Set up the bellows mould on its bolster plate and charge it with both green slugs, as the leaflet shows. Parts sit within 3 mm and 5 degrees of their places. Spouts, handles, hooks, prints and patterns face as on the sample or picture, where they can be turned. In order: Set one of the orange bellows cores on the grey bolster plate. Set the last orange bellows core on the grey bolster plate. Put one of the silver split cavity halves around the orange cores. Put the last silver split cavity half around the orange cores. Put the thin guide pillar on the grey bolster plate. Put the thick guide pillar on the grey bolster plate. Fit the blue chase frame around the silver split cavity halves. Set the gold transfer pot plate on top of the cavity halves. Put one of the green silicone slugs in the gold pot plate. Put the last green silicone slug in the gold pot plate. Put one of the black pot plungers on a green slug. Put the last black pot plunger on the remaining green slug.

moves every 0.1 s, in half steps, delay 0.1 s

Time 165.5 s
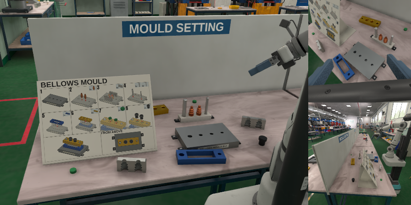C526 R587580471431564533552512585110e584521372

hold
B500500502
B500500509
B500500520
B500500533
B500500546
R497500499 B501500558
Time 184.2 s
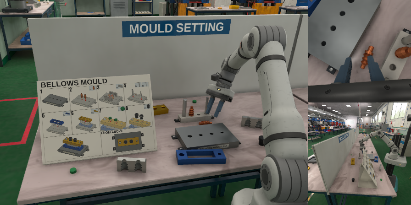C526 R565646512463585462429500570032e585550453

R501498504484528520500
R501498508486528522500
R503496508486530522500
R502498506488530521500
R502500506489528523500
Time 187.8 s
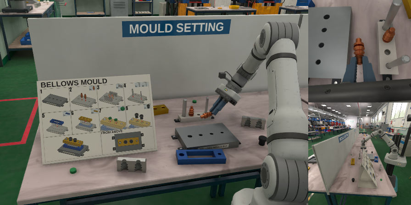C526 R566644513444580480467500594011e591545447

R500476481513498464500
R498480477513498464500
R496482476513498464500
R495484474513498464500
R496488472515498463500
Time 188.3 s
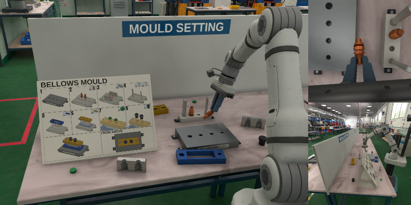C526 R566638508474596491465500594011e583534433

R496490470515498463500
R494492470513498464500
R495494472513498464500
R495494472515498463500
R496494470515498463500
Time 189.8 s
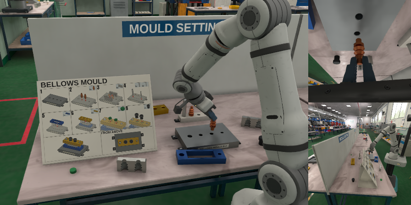C526 R561635485559577526460500591011e563526412

hold
hold
R499508503496500501500
R499516503495500504500
R499520503
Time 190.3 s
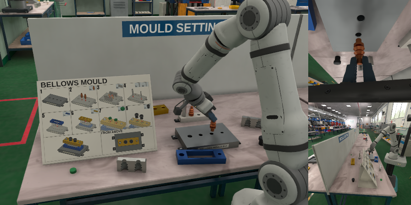C526 R561636484559577525459501591011e563526413

R500518500
R499518498
R500518500
R500516500
R500514500
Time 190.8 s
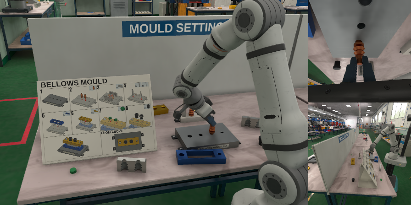C526 R561641485558578524459502591011e561528416

hold
hold
hold
R500502500500500500515
hold
hold
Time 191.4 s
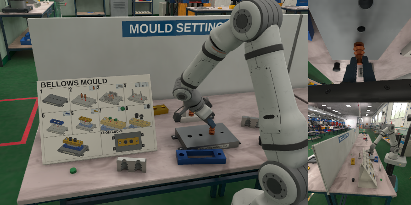C526 R561643485558578525459501591012e560529417

hold
hold
hold
R500494500
R500484500
R499470503
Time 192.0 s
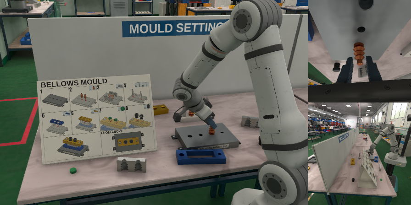C526 R561643485558578524459502591026e560529417

R498454507498498501500
R496454518499488503506
R493470528499476503500
R490486533499466503500
R490496531498464505500
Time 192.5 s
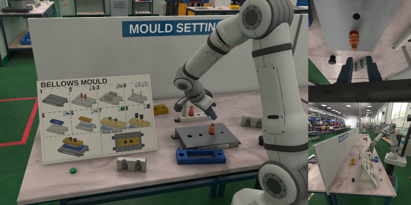C526 R560634488555579529452502588027e564526412

R491498529498462505500
R492496526498462505500
R490498525497462503500
R490498525497460503500
R490498527495460504500
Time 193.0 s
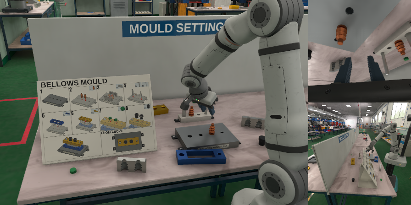C526 R557633495539582542425502566032e568524409

R492498524495462504500
R492500524497462503500
R489500523497462503500
R489498523494462502500
R489498523494462502500
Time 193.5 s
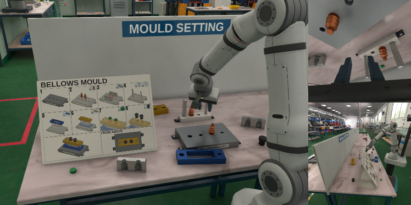C526 R555633502520584550407501536032e572523408

R491500522494462502500
R491500522496462501500
R489500523496462499500
R491500522496460499500
R490502520494460500500
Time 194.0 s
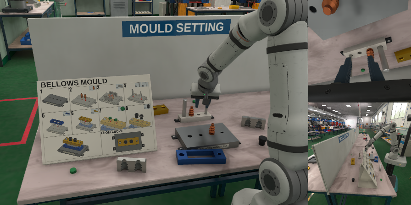C526 R552633508502587549400501503032e574524410

R492500520496460499500
R490500520495460498500
R490500520495462498500
R490502518495462498500
R491502518495460498500
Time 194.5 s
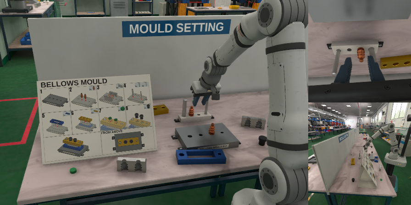C526 R550633513487590542405501468032e575525415

R492502520495460498500
R492502520495460498500
R491502518495462498500
R493500517497462497500
R494502519496462495500
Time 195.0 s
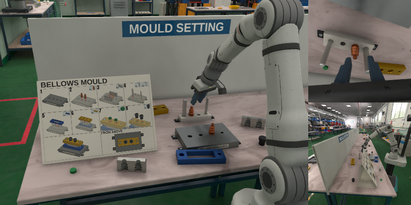C526 R547634518475592531422500437032e576529423

R494502519496460495500
R493506522496462495500
R494506525497464497500
R494508525499470496500
R495512521499482498500
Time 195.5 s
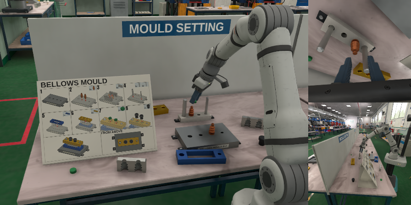C526 R546635524470594518448500414032e576534433

R496510512499492498500
R498504507
hold
R500500500
hold
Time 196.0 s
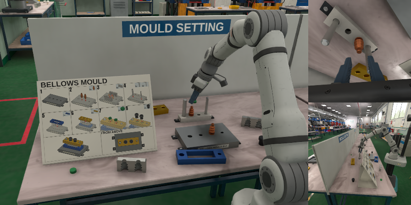C526 R545637527470594515456500410032e575537437

R500504500
R500512500
R500524500
R500534500501500502500
R500534500
R500524500
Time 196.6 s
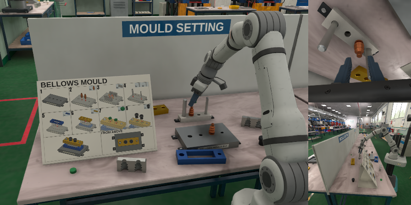C526 R545641527470594515456500410032e575538439

R500512500500500500468
R500506500
hold
hold
hold
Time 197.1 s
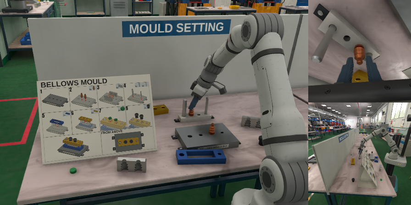C526 R545645527469594515456500410021e575540440

hold
hold
hold
R500492500
R500480500
R500466500
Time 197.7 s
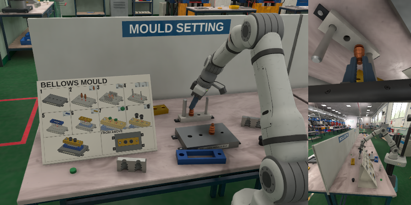C526 R545645527469594515456500410011e575539440

R501456496
R502458476500502500500
R504466450500504500500
R507476423500508500500
R510486408500512500500
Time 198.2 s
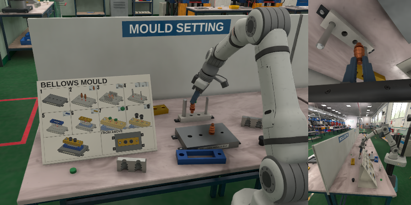C526 R545635522469594516455500411011e576534433

R509492399500516500500
R509496399498516501500
R507500400497514499500
R509502406497512499500
R508504419500510500500
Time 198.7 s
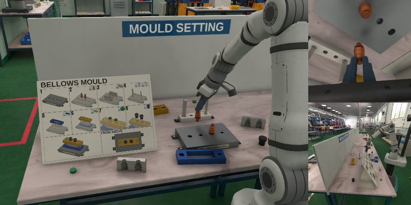C526 R547634497472594519444500417011e578524411

R507506436500508500500
R504510458
R500512477
hold
hold
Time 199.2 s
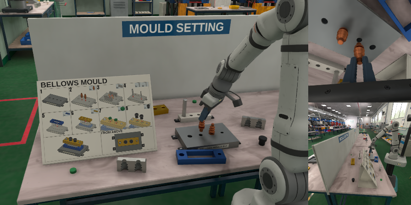C526 R549636482473594521439500421011e580520400

R502498499
hold
R500500500
R501506502
R501512502
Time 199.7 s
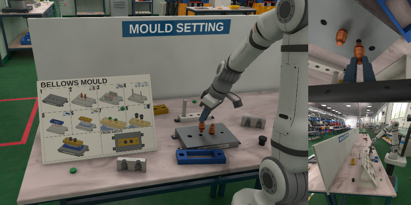C526 R549636482473594521439500421011e580520400

R500514500499502503500
R500514500
R500514500500500500500
R500512500
R500514500
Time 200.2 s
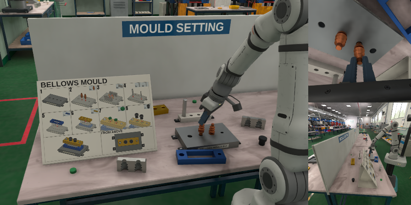C526 R549639482472594521438499421011e579521403

R502518499
R502516499
R500510500
hold
hold
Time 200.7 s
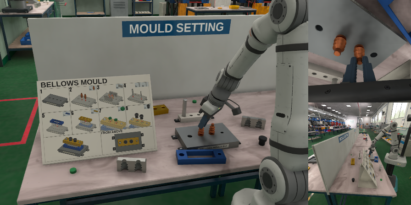C526 R549643482473594521439499421011e579522406

R500502500500500500515
hold
hold
hold
R500494500
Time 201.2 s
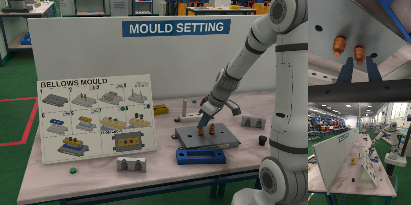C526 R549644482473594521439500421026e579522406

R500484500
R497466499
R494448496
R474450481500496500510
R441470457500490500500
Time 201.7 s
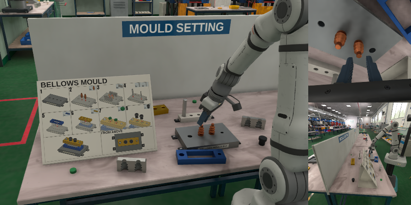C526 R548637481473594521439500421026e580521401

R414490441500482500500
R405502434500476500500
R405506434500472500500
R404508432500472500500
R406510431498472501500
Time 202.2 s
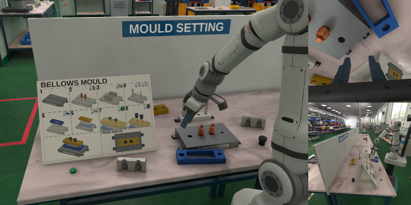C526 R528634467470594516453500412036e577519393

R406512431498472501500
R405512434500470500500
R404514432501470502500
R407514433499472503500
R407514435498472501500
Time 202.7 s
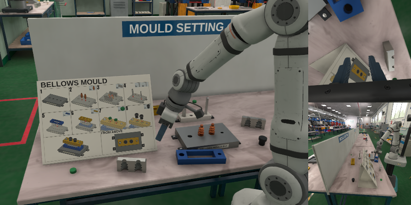C526 R504637450468594509476501403036e571520394

R415516439500476500500
R426518447500482500500
R446518462
R467516478499496503500
R483512489
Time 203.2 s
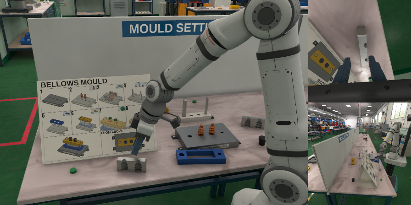C526 R484641436467594503494501400036e560523396

R494504496
hold
hold
hold
R500510500
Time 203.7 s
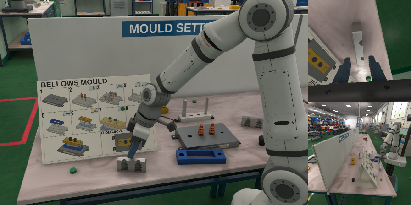C526 R481643434466594502495500400036e558523396

R501520502
R501536502
R499544503
R498536501
R500522500499500498473
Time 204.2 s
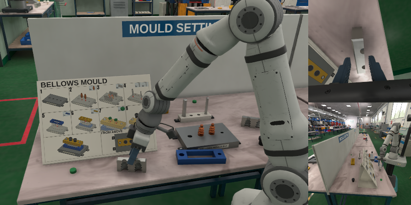C526 R481650434466594502495500400036e554525399

R502510499
R500504500500500500500
hold
R500500500
hold
